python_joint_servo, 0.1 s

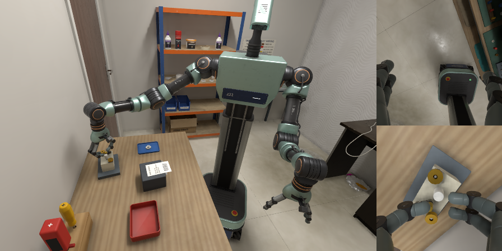R joints 38 46 52 35 -98 -10, 512 -622 109, 0 0 -100, 96 -29 0, 23, tips 0 -21 130, 12 20 130, -12 20 130. L joints 29 -1 86 -1 -115 90, 552 229 84, 0 0 -100, 0 -100 0, 126, tips 0 75 145, 12 -74 147, -12 -74 147. Torso joints 752. Base. Camera 1087 -51 724, -83 -21 -52, -28 96 5
right.servo_j([0.667, 0.795, 0.909, 0.607, -1.717, -0.169])
right.gripper.move(0.023)
right.move_thumb(0.000, -0.021, 0.130)
right.move_index(0.012, 0.020, 0.130)
right.move_middle(-0.012, 0.020, 0.130)
left.servo_j([0.501, -0.020, 1.505, -0.020, -2.005, 1.572])
left.gripper.move(0.126)
left.move_thumb(0.000, 0.075, 0.145)
left.move_index(0.012, -0.074, 0.147)
left.move_middle(-0.012, -0.074, 0.147)
torso.move(0.752)
base.move(0.000, 0.000, 0.000)

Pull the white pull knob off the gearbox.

right.servo_j([0.658, 0.771, 0.853, 0.589, -1.655, -0.187])
right.gripper.move(0.024)
left.servo_j([0.500, -0.020, 1.506, -0.019, -2.006, 1.572])
